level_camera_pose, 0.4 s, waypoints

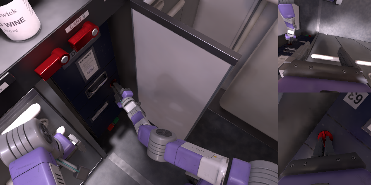R -155 1015 555, -53 19 83, -46 76 -47, 11. L -208 596 91, 0 100 0, -61 0 -80, 94. Camera 1541, -2 89 45, 100 3 0
R461754389447519583454576453011 L448649273500600500439500420094

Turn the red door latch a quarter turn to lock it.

R461754389450513585474592471000
